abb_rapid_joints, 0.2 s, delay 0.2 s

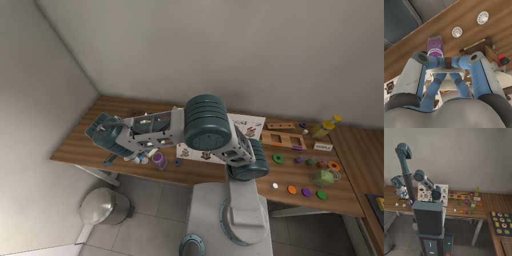R joints -7 -95 29 84 35 66 53, 241 444 201, 24 -1 -97, 93 29 22, 17, tips 0 -19 156, 20 0 156, 0 17 155, -17 0 155. Torso joints 586. Base. Head 10 55. Camera 11 176 767, 56 10 -82, 17 -98 0
MoveAbsJ [-7.2,-94.7,29.3,83.6,35.0,66.5,52.7], vmax, fine, tool0;
g_MoveTo 16.6;
Set_thumb [0.0,-19.1,156.1];
Set_index [19.7,0.0,155.7];
Set_middle [0.0,16.5,155.3];
Set_ring [-16.6,0.0,155.5];
Set_torso [585.6];
Set_base [0.0,0.0,0.0];
Set_head [10.0,55.0];

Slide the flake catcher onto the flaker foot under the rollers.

MoveAbsJ [-27.6,-76.1,38.2,72.6,42.1,66.3,33.1], vmax, fine, tool0;
g_MoveTo 1.5;
Set_thumb [1.0,-9.0,151.9];
Set_index [3.7,-4.0,146.9];
Set_middle [4.0,12.6,153.1];
Set_ring [-12.4,-5.0,153.2];
